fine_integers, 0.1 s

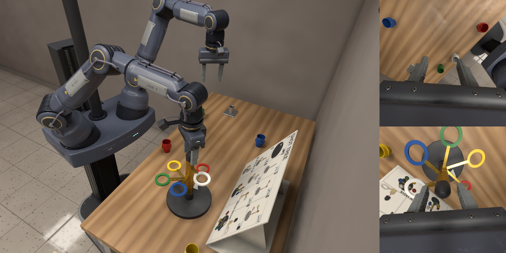R 576 -3 239, 0 0 -100, -89 46 0, 54. L 421 300 356, 0 0 -100, -70 -71 0, 54. Base. Camera 956 -454 816, -51 60 -61, 75 66 2
57593,-267,23947,16254,-26845,0,5364,42097,29986,35567,29050,-11897,-31,5412,0,0,0

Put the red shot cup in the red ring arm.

57478,-478,25469,16249,-26848,-3,5364,41318,28705,33673,29050,-11891,-28,6412,15,22,3
